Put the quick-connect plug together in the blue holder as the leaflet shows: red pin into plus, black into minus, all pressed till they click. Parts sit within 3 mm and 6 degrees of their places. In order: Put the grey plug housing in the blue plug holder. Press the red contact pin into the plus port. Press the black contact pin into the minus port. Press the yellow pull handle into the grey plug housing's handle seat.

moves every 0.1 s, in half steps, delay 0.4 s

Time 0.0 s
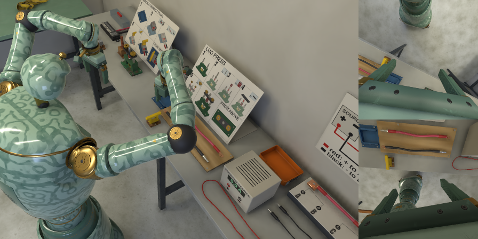C547 R497711463500600500576500435110e506674394 L416713512500600500423501564110e349664537

hold
B500500497
B501502491
R500498498 B501504482
B502505472
L498498498 B503506463
L500498498 B503507454
R500500500 B504509447
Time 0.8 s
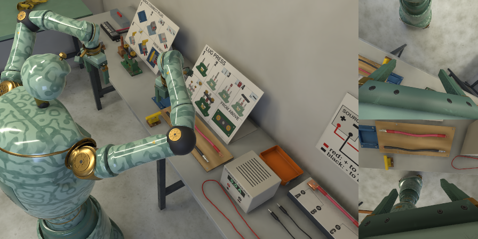C547 R498711461500600500575500434110e506674393 L418713511500600500424500565110e350664537

B504510440
B505511434
B505512429
B505513425
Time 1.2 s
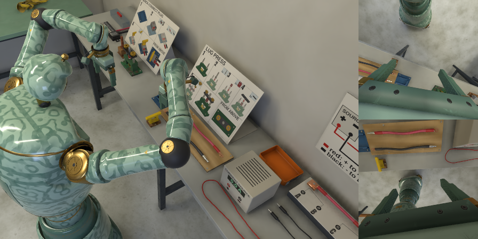C547 R501711448500600500566500425110e501674381 L428713508500600500433501574110e362664542

B506513423
B506513421
B506514420
B506514421
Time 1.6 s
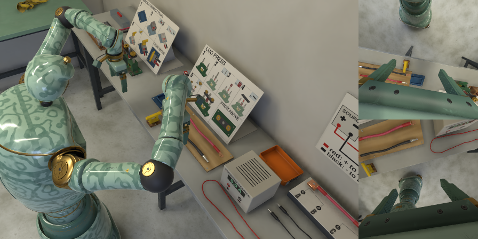C547 R503711427500600500549500413110e489674362 L444713501500600500450500587110e385664547

B506513423
B506512426
B506512430
B505511435
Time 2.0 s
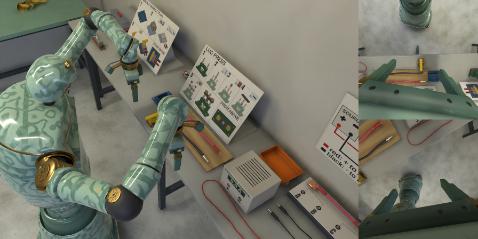C547 R499711402500600500526500403110e470674342 L459713487500600500472500596110e414664546

B504510441
B504509447
B503508455
B502506464
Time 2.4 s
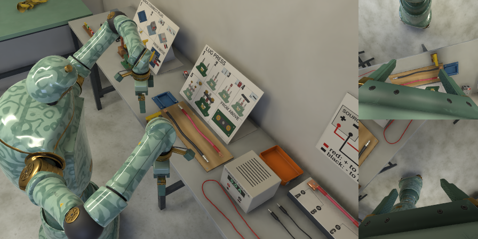C547 R490711380500600500504500400110e448674328 L471713472500600500494500600110e441664540

B502505473
B501503482
B501501491
hold
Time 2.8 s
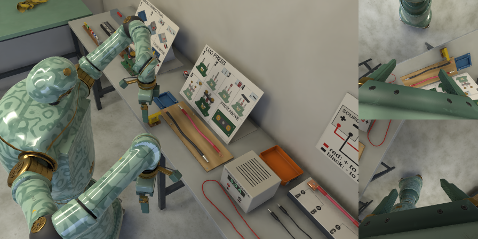C547 R482711366500600500489500401110e431674321 L477713461500600500510500600110e458664531

hold
hold
hold
hold
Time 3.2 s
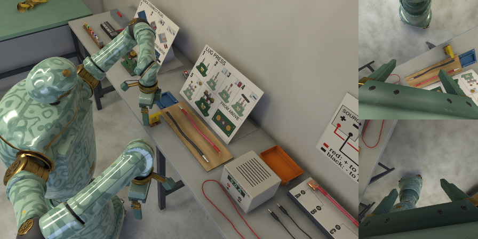C547 R478711362500600500484500401110e424674319 L478713457500600500514500599110e464664527

L499500506500502500480
L501502516502508500500
L503510540502520502500
L504516566505534503500
L509522590507546505500
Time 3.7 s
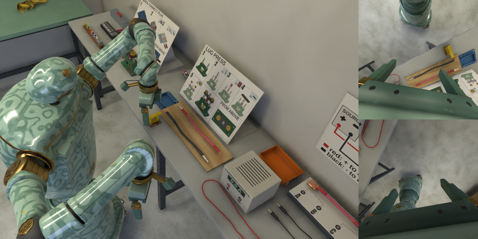C547 R479711363500600500484500401110e425674319 L478713457500600500514500599110e464664527

L509524602509552506500
L510526606509552506500
L510526608509554504500
L512526608511554504500
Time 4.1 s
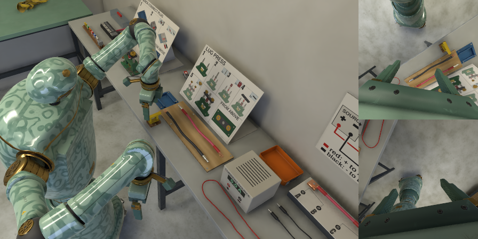C547 R479711362500600500484500401110e425674319 L479715466499600502529499596090e463668534

L512524608511554506500
L512524608511554506500e447530555
L512526608511554504500e440522550
L512524606511554504500
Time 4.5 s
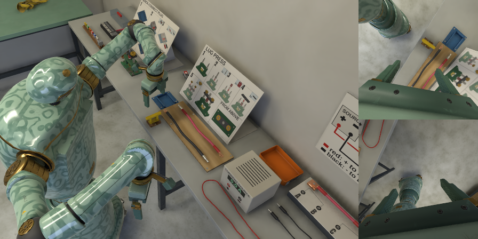C547 R479711363500600500484500401110e425674319 L481721489497600508564496576090e457679550

L512524606509554506500
L514526607509554506500
L514526607511554504500
L516526605511554502500
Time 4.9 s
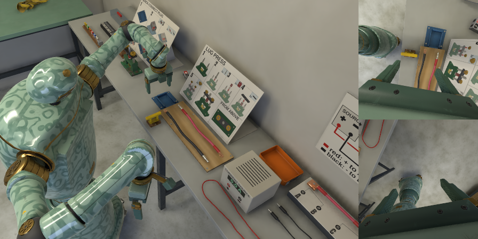C547 R479711363500600500484500401110e425674319 L484727512498599516590495544090e446687563

L520526604511554502500
L529530600510554500500
L541532596510554498500
L550534592509554494500
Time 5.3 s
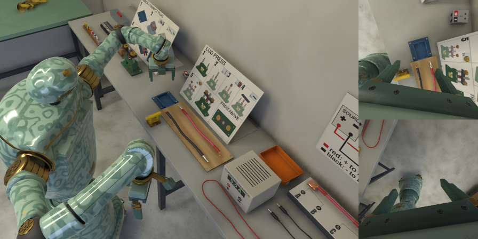C547 R479711363500600500484500401110e425674319 L487733536502598522600497503090e434698571

L554534590509556492500
L555534587508556490500
L557534587508554490500
L557536587508554490500
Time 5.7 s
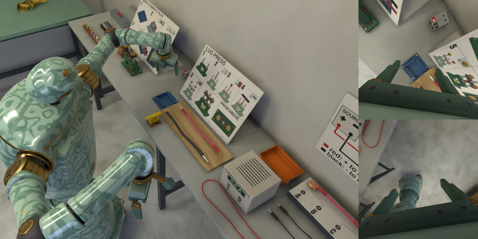C547 R479711363500600500484500401110e425674319 L493740558511596525593500463090e424705575

L555534585506554491500
L549530576507550493500
L542526561507540493500
L528516540505526493500
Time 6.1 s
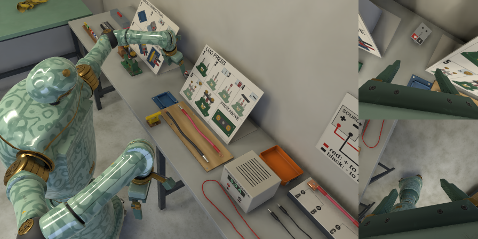C547 R479711363500600500484500401110e425674319 L504748577525594523570499429090e421707575

L514504520503512495500
L505498507
L500498502502502498500
hold
